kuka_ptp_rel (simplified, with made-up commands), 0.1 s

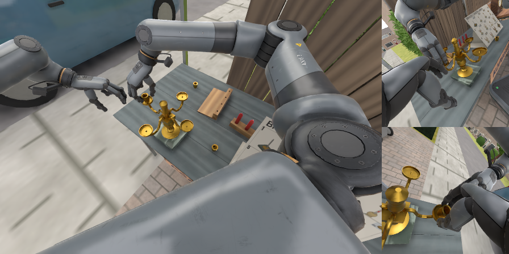R joints 80 52 -70 99 115 -62 -41, 541 -3 209, -1 -2 -100, -15 99 -2, 34, tips 17 22 124, 26 71 125, 6 72 125, -13 40 66. L joints 74 63 -70 85 141 -72 -59, 553 128 205, -25 -19 -95, 0 98 -20, 67, tips 17 -5 124, 27 -88 125, 6 -88 125, -13 -41 67. Torso joints 602. Base. Head -23 59. Camera 112 -27 601, 47 -20 -86, -39 -92 0

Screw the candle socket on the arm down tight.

R: PTP_REL {A1 1.09, A2 -2.65, A3 0.13, A4 -4.62, A5 2.99, A6 -5.43, A7 -8.14}
R: GRIP(33.6)
L: PTP_REL {A1 0.15, A2 0.12, A3 0.04, A4 0.18, A5 0.04, A6 -0.02, A7 0.20}
L: GRIP(67.4)
SET_torso({t1 -1.6})
